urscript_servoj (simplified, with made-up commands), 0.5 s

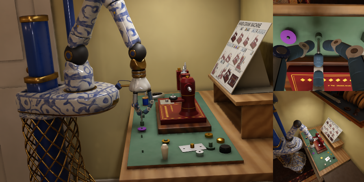R joints 9 25 0 130 0 25 -92, 400 -59 78, 0 0 -100, 13 99 0, 17, tips 0 -17 146, 15 8 146, -14 8 147. Torso joints 519. Base. Camera 952 -1275 482, -41 88 -23, 91 41 -7
servoj([0.1642, 0.4441, -0.0053, 2.2675, -0.0035, 0.4318, -1.6104])
rq_move(224)
set_thumb([0.000, -0.017, 0.146])
set_index([0.015, 0.008, 0.146])
set_middle([-0.014, 0.008, 0.147])
set_torso([0.519])
set_base([0.000, 0.000, 0.0000])

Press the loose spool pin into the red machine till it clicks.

servoj([0.1655, 0.4536, -0.0047, 2.2707, -0.0040, 0.4172, -1.6101])
rq_move(239)
set_thumb([0.000, -0.012, 0.147])
set_index([0.011, 0.006, 0.147])
set_middle([-0.010, 0.005, 0.147])
